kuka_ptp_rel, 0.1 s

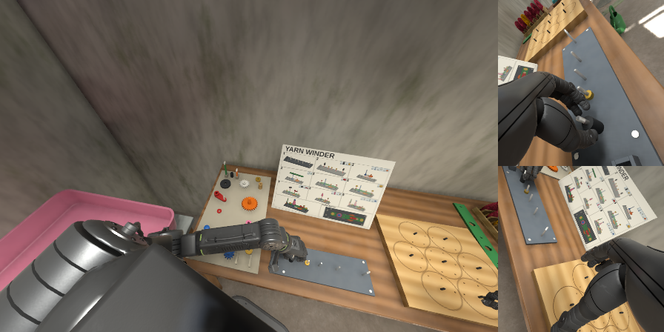R joints -29 77 23 94 111 -65 -65, 399 -462 209, 0 0 -100, 58 82 0, 81, tips 13 -10 103, 18 89 104, 3 90 105, -11 90 102, -24 88 86. L joints 12 25 -53 112 28 -60 -4, 355 -11 47, 0 -2 -100, -50 87 -1, 26, tips 12 -20 104, 20 -58 105, 5 -59 105, -8 -34 54, -18 -33 49. Torso joints 808. Base. Camera 123 37 700, 61 34 -72, 49 -87 0

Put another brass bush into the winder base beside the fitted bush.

L: PTP_REL {A1 0.83, A2 3.20, A3 0.48, A4 2.07, A5 4.42, A6 0.05, A7 -2.73}
L: GRIP(25.6)
